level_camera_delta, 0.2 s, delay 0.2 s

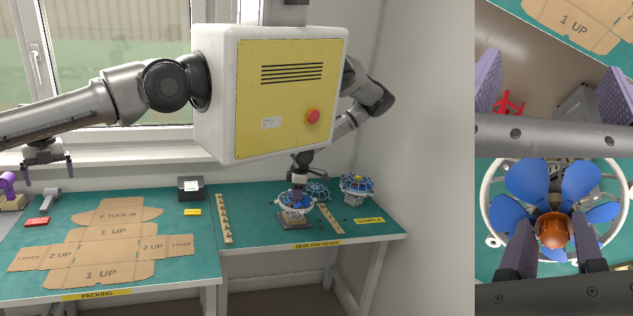R 255 651 1104, 0 100 0, -10 0 -99, 36. L -524 440 813, 0 100 0, 87 0 49, 94. Base. Camera 1540, 1 41 91, 100 -3 0

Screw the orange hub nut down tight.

R501500500500494500482 L500500500 B500500500
